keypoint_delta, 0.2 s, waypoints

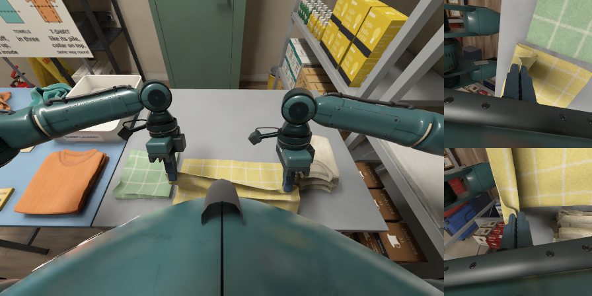R 168 426 204, 7 91 -40, 6 39 92, 2. L -131 427 235, 5 90 -43, 5 43 90, 2. Base. Head 0 53. Camera 1347, 0 79 61, 100 0 0

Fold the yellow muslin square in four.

R496528541510497495510494486 L501524532500502506501507513 B500499500
